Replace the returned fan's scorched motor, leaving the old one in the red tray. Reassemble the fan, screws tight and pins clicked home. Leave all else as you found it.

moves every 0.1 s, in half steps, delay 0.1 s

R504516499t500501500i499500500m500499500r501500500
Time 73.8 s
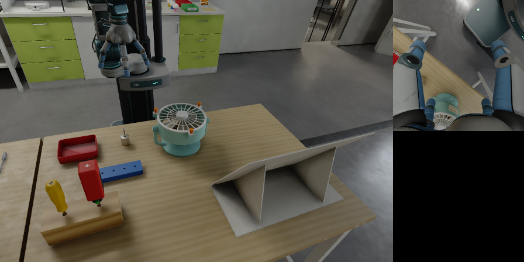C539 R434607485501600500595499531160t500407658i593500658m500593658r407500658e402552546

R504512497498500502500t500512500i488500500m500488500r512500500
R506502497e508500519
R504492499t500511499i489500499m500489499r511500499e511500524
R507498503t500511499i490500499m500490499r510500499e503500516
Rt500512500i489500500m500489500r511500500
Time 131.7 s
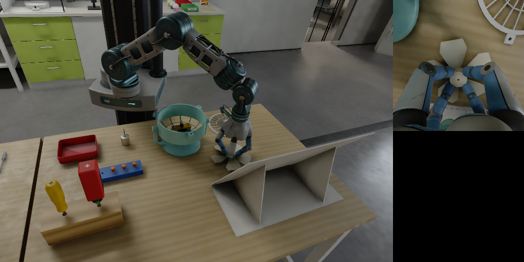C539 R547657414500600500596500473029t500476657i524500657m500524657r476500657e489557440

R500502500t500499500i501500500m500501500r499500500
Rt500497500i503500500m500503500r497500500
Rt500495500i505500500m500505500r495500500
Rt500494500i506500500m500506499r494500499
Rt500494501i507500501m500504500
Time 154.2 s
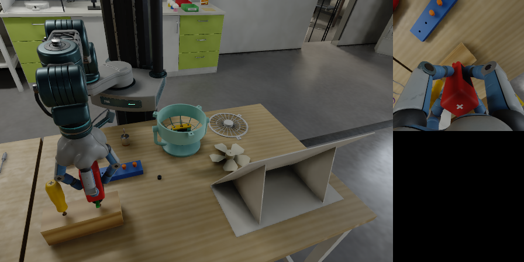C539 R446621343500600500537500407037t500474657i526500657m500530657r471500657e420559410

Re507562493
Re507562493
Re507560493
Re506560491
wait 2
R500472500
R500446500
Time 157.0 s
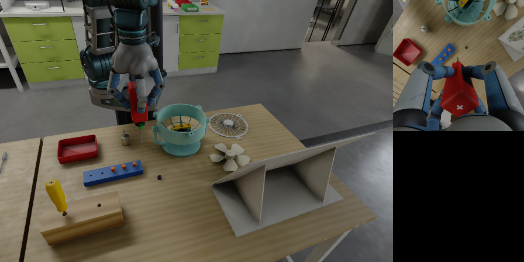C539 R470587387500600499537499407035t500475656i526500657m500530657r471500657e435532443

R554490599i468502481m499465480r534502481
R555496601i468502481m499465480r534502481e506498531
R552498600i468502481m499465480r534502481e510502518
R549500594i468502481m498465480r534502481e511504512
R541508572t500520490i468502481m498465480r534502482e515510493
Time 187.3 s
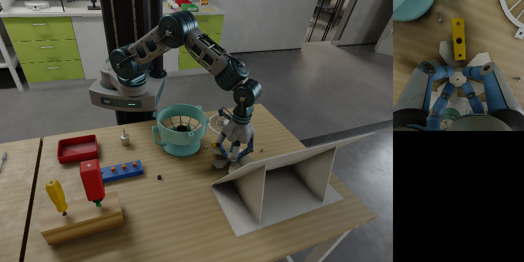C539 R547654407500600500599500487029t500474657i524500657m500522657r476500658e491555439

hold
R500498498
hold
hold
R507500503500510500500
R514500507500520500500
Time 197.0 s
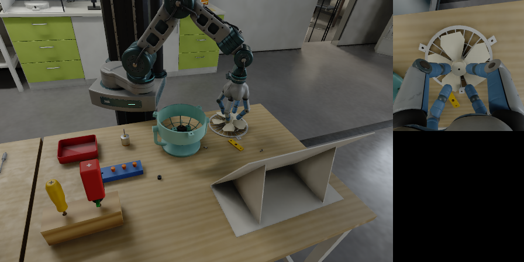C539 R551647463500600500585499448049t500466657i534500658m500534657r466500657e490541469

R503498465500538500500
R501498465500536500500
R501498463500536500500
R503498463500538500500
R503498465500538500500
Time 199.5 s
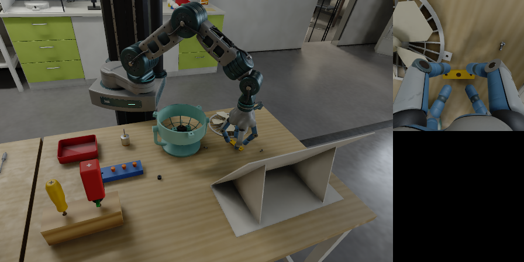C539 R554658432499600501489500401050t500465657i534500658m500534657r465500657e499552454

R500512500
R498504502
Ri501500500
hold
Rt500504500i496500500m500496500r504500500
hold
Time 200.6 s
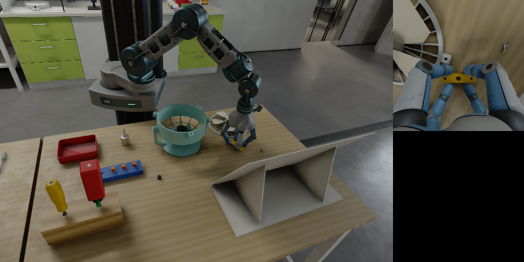C539 R555660432500600500489500401037t500472657i528500657m500528657r471500657e500553454

Rt500504500i495500500m500496500
Rt500504500i495500500m500496500r504500500
Rt500504500i501500500m500501500r504500500
Rt500501500i497500499m500498499r501500500
Rt500503499i492500497m500493497r505500498
Rt500503498i491500496m500491497r506500497
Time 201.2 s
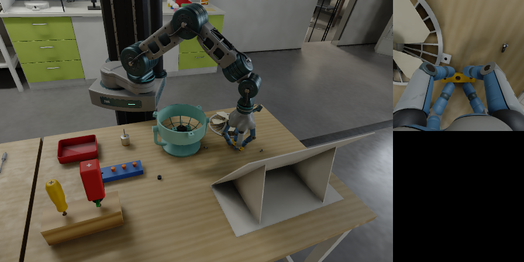C539 R555660432500600499489500401030t500476657i525500658m500525657r475500657e500553454

Ri493500497m500493497
Rt500504499i493500498m500494498r507500498
Rt500504499m500494498r506500498
Ri493500498m500493498r506500498
Rt500505498i491500496m500492497r507500497
R498498500t500506498i490500496m500491497r508500497
R498494500t500506498m500490496r509500497
R498488500t500505498i490500496
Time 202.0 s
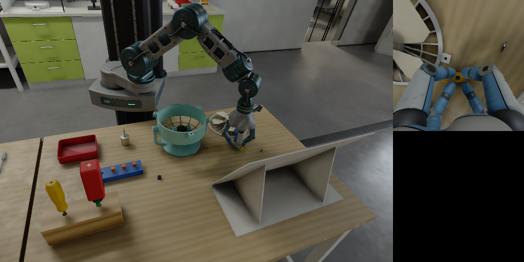C539 R554660432500600499489499401023t500479656i521500656m500521656r479500656e500553454

R500486500i490500495r508500496
R500490500
hold
hold
hold
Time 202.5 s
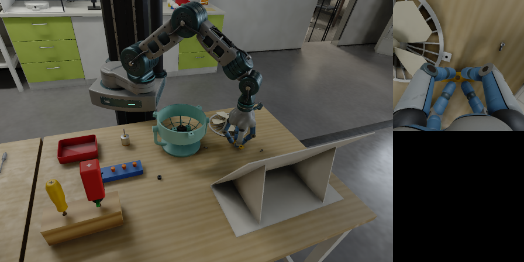C539 R554658432500600499489499401022t500480656i520500657m500521656r479500656e499552455

R500478500
R498454502
R498446511500496500500
R498456519500492500500
R498474523500482500500
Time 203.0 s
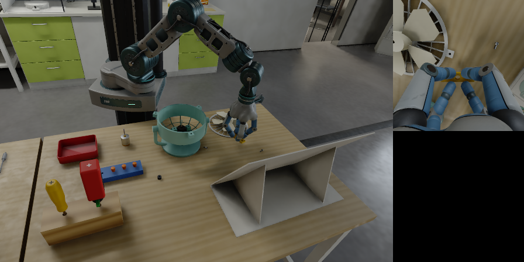C539 R554649433500600499491499400022t500480656i520500657m500521656r479500656e496548456

R498488523500470500500
R497496525500464502500
R496498529500464502500
R496498533502464500500
R495498536502462500500
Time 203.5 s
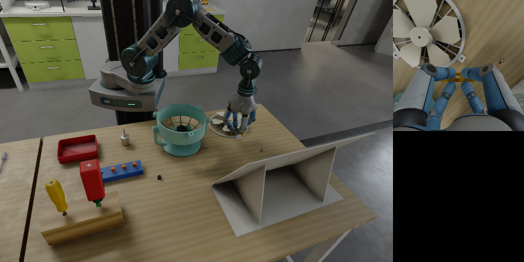C539 R553646441500600499519499402022t500480656i520500657m500521656r479500656e494545460

R495500536500462500500
R495500536500464500500
R495500536500464502500
R495500536500462502500
R497500537500462500500
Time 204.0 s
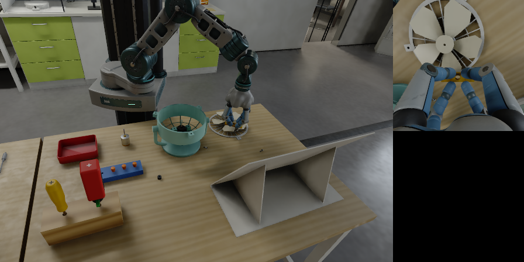C539 R552647450500600500551500414022t500480656i520500657m500521656r479500656e492543463

R497500537500464500500
R495500536500464500500
R495500536502462500500
R495500536502462500500
R495500536500464500500
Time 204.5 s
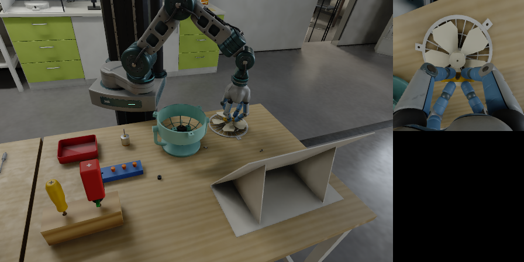C539 R551647460500600500578500437022t500480656i520500657m500521656r479500656e491542467

R496500531500466500500
R497500525500472500500
R497502515500482500500
R498504511500490500500
R500510508
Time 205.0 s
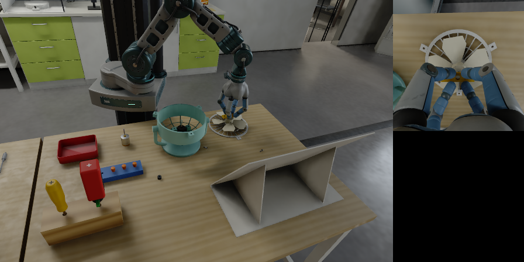C539 R550647466500600500591500458022t500480656i520500657m500521656r479500656e490541470

R499514504
R500510502
R500502500500500500500
hold
hold
R500500500
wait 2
Rt500500499i496500497m500496497r503500498
Rt500492501i506500500m500506500r494500501
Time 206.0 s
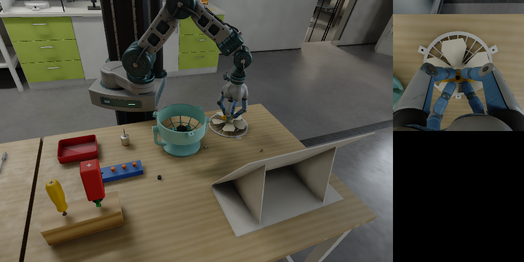C539 R550649467500600500591500459022t500480656i520500656m500521656r479500656e491542471

Rt500487501i513500501m500513501r487500502
Rt500488501i514500502m500514502r487500502
Rm500509501
hold
Ri501500500
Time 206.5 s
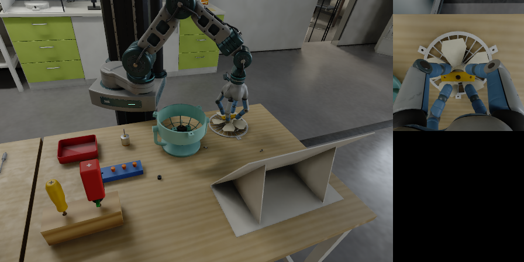C539 R550649467500600500591500459048t500466657i533500658m500534657r467500657e491542471

hold
hold
R498474498
R493448495
R474432481
R453430467i499500500m500499500r501500500
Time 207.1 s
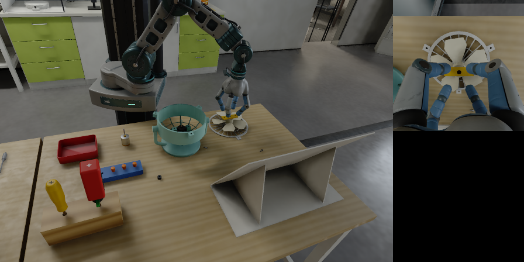C539 R549642466500600500591500459050t500466657i534500658m500535657r466500657e488540471

R436432455t500503499i494500498m500494498r506500498
R431436452t500499500i499500500m500499500r501500500
R429444449t500500501
R424452446
R419466443
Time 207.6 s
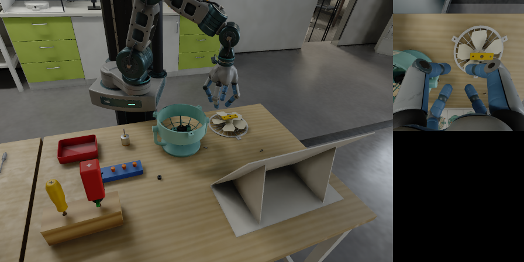C539 R532625454501600500591499459048t500466658i532500657m500533657r468500657e468532466

R415478439i501500500
R415486439
R415488439
R415490441
R419490443
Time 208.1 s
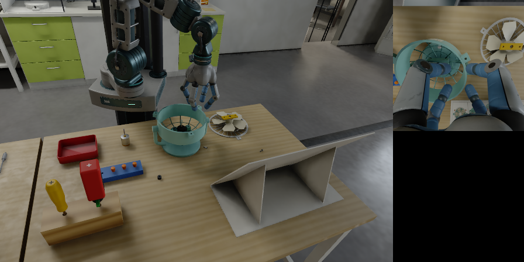C539 R510620438501600500591499459048t500466658i533500657m500533657r467500657e448529462

R436492454
R457494468
R479498486
R493498495
hold
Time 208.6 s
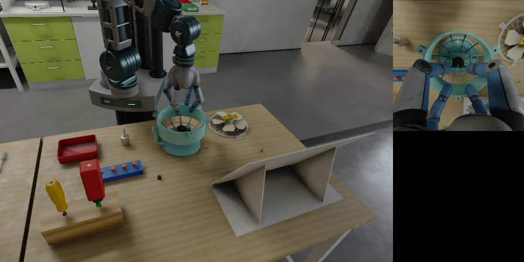C539 R497618429501600500591500459048t500466658i533500657m500533657r467500657e437529461

hold
R500526500
R500554500
R500574500500498500500
R500578500
R498572500500500500500
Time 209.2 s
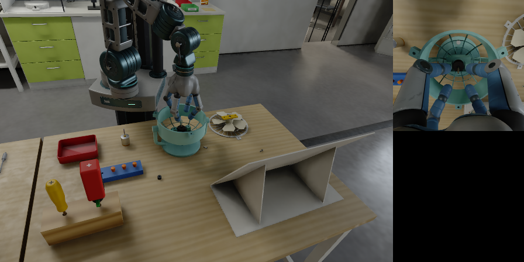C539 R497628429500600500592500460048t500466658i533500657m500533657r467500657e441529459

R498558500
R500542500
R500528500
R498514500
R498504500
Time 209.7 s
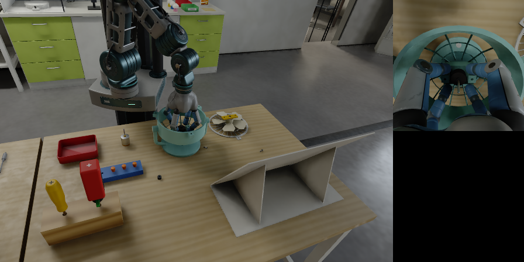C539 R497642429500600500592501460048t500466658i533500657m500533657r467500657e449530455

hold
Rt500506500i495500500m500496500r505500500
hold
Rt500506500i495500500m500495500r505500500
Rt500506500i495500500m500495500r505500500
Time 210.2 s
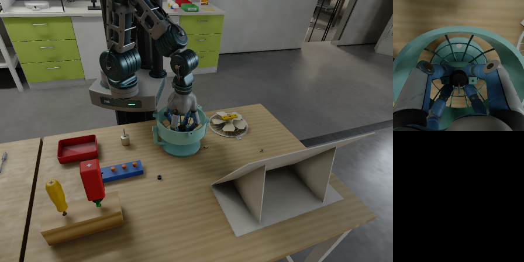C539 R497643429500600500592501460040t500472658i530500657m500530657r471500657e449530455

Rt500506500i495500500m500495500r505500500
Rt500506500i495500500m500495500r505500500
Rt500500499i495500500m500495500r505500500
Ri495500500m500499500r500500499
R502502500t500508497i492500497m500493497r508500497
Rt500514494i485500492m500485492r516500492
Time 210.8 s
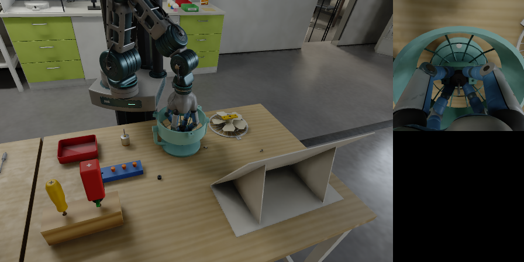C539 R497643429500600500592501460031t500475658i524500658m500525658r476500658e449530455

Rt500517493i478500488m500478489r524500488
hold
Rm500479489
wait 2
R502476500
R502454500
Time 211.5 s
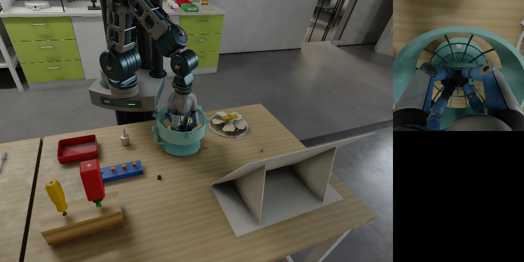C539 R497643429500600500592500460026t500478657i522500657m500523657r477500657e449530455

R500438498
R498434498
R493422497
R481412498
R449428490
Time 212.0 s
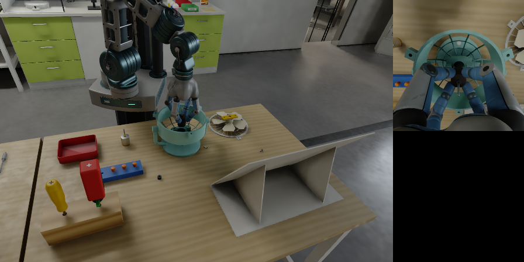C539 R497627429500600500592500460026t500479657i522500657m500523657r477500657e440529459

R417454484
R396478478
R392492479
R392500479
R391506477
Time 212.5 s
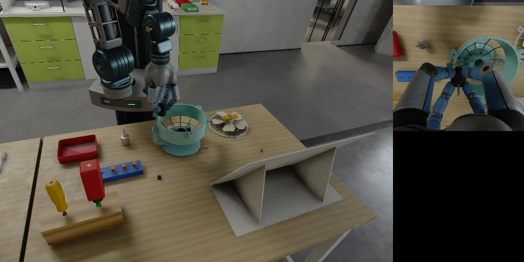C539 R476616425501600500592499460026t500479657i522500657m500523657r477500657e420530466

R391516477
R394526478
R396534480
R398538479
R400540479e470494502
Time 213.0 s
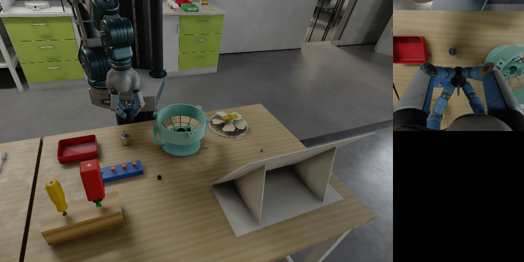C539 R447621419500600500592500460026t500479657i522500657m500523657r477500657e407532473

R400540479e461490487
R398540479e457488480
R400540479e461488477
R402538479e464490474
R404538480e466496472
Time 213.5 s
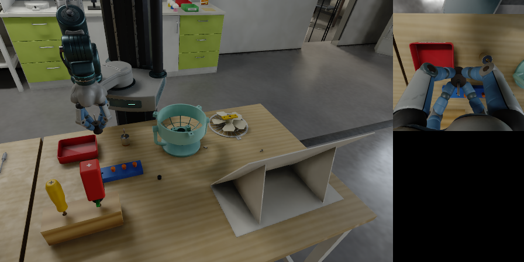C539 R421632413500600501592500460026t500479657i522500657m500523657r477500657e397530470

R424530484e471500477
R447520490e479502486
R474510493
R491502498
hold
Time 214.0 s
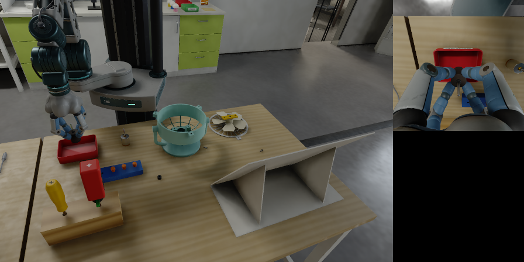C539 R403640409500600500592500460026t500479657i522500657m500523657r477500657e391529464

hold
R500522500t500514494i479499488m499479489
R500546500m499479489e501506465
R500554500m499479489e498510460
R500546500m499479489e499512464
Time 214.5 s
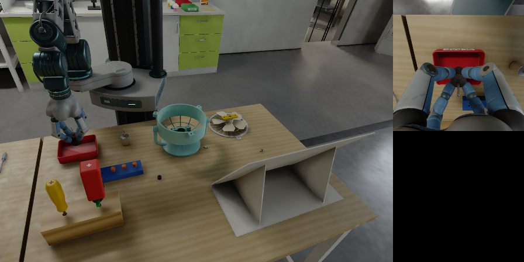C539 R403645409500600500592500460026t500478657i522500657m500523657r477500657e391530460

R500534500m499479489e501510475
R500522500m499479489e501508485
Ri479499489m499479489e499504494
R500502500t500510496i484499492m499484492r517499492
Rt500504499i494500498m500494498r506500498
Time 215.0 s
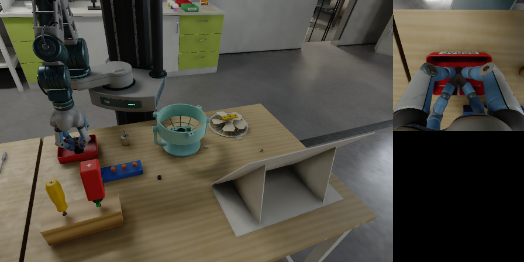C539 R403653409500600500592500460026t500478657i522500657m500523657r477500657e392532454

Rt500499500i501500500m500501500r499500500
Rt500497500i503500500m500503500r497500500
Rt500495499i505500499m500505499r495500499
Rt500489500i510500500m500510500r490500500
Rt500491500i508500500m500508500r493500500
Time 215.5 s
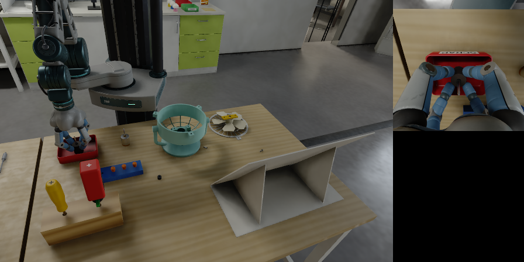C539 R403653409500600500592500460033t500475657i525500657m500526657r474500657e392532454

Rt500495500m500504500
Rm500501500
hold
hold
R500472500
R502444502
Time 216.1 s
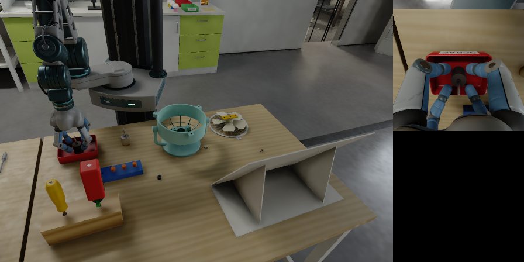C539 R403652409500600500592500460048t500467657i533500657m500533657r467500657e392532454

R509422504
R524416509
R557442519
R586478534
R601498539
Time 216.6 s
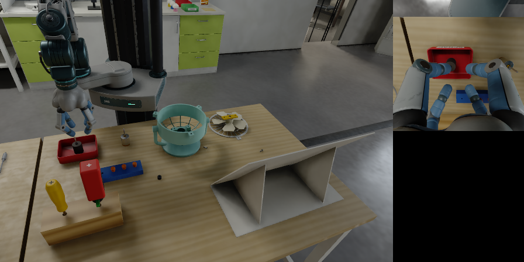C539 R411635412500600500591500460048t500466657i533500657m500533657r467500657e389529467

R603500539
R601500539
R597500538
R577500530
R553500520
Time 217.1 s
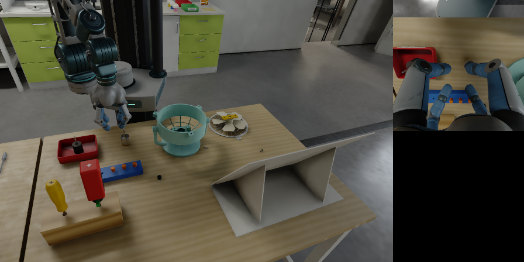C539 R438635423499600500591501460048t500466657i533500657m500534657r467500657e395529465

R527500511
hold
hold
hold
hold
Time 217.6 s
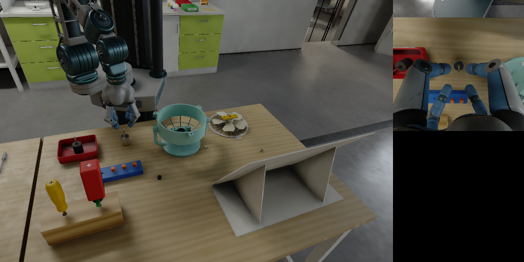C539 R443635425500600500592500460048t500466657i533500657m500533657r467500657e398529463

R500520500
R500540500
R502556500e527508472
R500562500e531514469
R498556502e528514474
